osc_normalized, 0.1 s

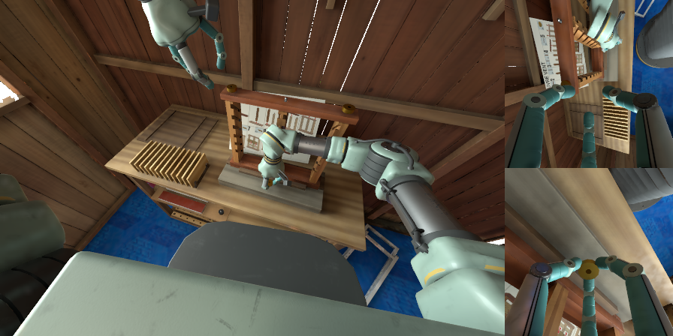R 480 5 80, 0 -1 -100, -19 98 -1, 25, tips 0 -21 146, 18 10 146, -18 10 146. L 487 180 494, 31 -27 -91, -93 -28 -24, 48, tips 0 32 147, 28 -16 147, -28 -16 147. Base. Camera 100 14 669, 60 10 -80, 16 -99 0

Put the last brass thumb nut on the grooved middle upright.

[-0.033, 0.007, 0.135, 0.006, 0.005, 0.195, 0.86, 0.000, 0.000, 0.000, 0.000, 0.000, 0.000, 0.000, 0.000, 0.000, 0.000, 0.000, 0.000, 0.000, 0.000, 0.000, 0.32, 0.000, 0.000, 0.000, 0.000, 0.000, 0.000, 0.000, 0.000, 0.000, 0.000, 0.000, 0.000]
